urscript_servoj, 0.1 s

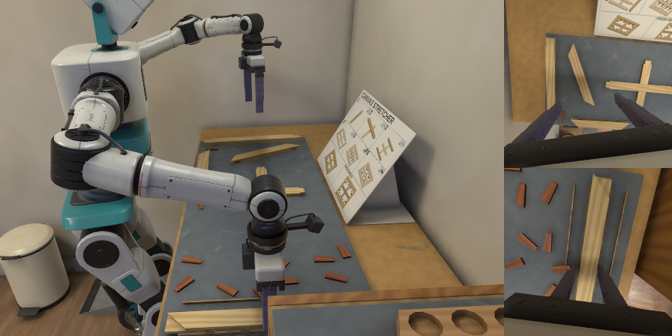R joints 81 95 -95 81 -87 76 -1, 317 -642 38, 0 0 -100, -23 -97 0, 48. L joints 107 20 -93 80 105 -96 60, 500 80 230, 0 0 -100, 0 -100 0, 128. Torso joints 363. Base. Camera 162 -1144 613, 23 86 -45, 96 -27 -3
servoj([1.4075, 1.6657, -1.6555, 1.4219, -1.5148, 1.3317, -0.0173]) # right
rq_move(159) # right
servoj([1.8648, 0.3520, -1.6184, 1.3973, 1.8340, -1.6714, 1.0534]) # left
rq_move(0) # left
set_torso([0.363])
set_base([0.000, 0.000, 0.0000])

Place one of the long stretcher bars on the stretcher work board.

servoj([1.4072, 1.6645, -1.6549, 1.4200, -1.5146, 1.3319, -0.0175]) # right
rq_move(254) # right
set_base([0.000, 0.000, -0.0001])
